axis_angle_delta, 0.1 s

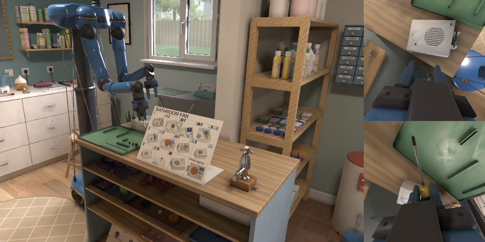R 517 -353 124, 0 29 -96, -85 -50 -16, 26. L 460 -17 192, 28 -46 -84, -95 3 -32, 52. Base. Camera 1184 -1917 639, -24 92 -30, 97 26 2

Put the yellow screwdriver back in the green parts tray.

right position: -1.8 -5.0 -0.6; rotation: -0.42 -0.24 0.87 8.6; gripper: 0.0
left position: -3.5 0.7 -0.5; rotation: 0.85 -0.52 0.06 8.4
base: 0.0 0.0 0.0
